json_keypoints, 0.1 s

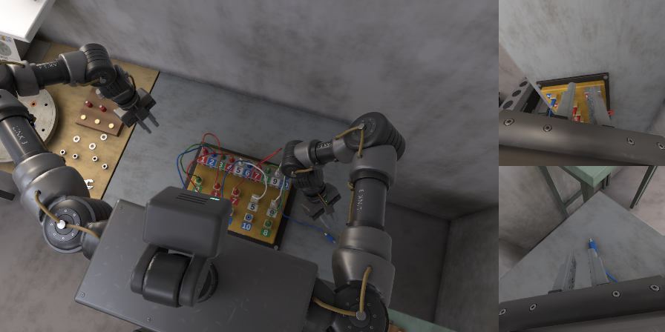R 318 -246 89, -35 -56 -75, -84 54 0, 21. L 414 381 197, -13 -28 -95, 91 -42 0, 21. Base. Camera 83 -101 1238, 27 13 -95, 31 -95 -4
{"right": {"points": [360.0, -179.3, 178.9, 334.9, -257.0, 88.6, 300.4, -234.9, 88.5]}, "left": {"points": [429.5, 414.3, 310.8, 432.7, 371.9, 196.7, 395.5, 389.2, 196.6]}, "base": [0.0, 0.0, 0.000]}

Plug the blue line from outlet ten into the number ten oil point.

{"right": {"points": [357.2, -162.6, 156.0, 323.2, -244.8, 72.9, 290.0, -220.6, 72.7]}, "left": {"points": [429.3, 413.9, 311.0, 432.6, 371.4, 196.9, 395.4, 388.8, 196.8]}}
